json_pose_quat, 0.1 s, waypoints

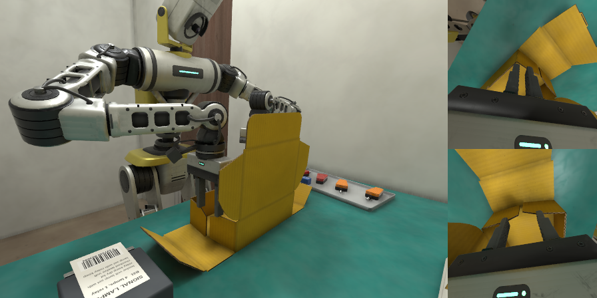R 377 -131 883, 1 0 -100, -100 -2 -1, 52. L 307 124 916, 2 -6 -100, 84 54 -2, 13. Base. Camera 752 -455 1129, -70 68 -22, 69 72 3
{"right": {"position": [0.377, -0.131, 0.883], "rotation": [0.006, -0.715, 0.699, -0.005], "gripper": 0.052}, "left": {"position": [0.307, 0.124, 0.916], "rotation": [0.025, 0.477, 0.878, -0.022], "gripper": 0.013}, "base": [0.000, 0.000, 0.000]}

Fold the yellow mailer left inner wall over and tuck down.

{"right": {"position": [0.378, -0.132, 0.875], "rotation": [0.001, -0.711, 0.703, 0.000]}, "left": {"position": [0.319, 0.195, 0.917], "rotation": [0.048, 0.299, 0.953, -0.022]}}
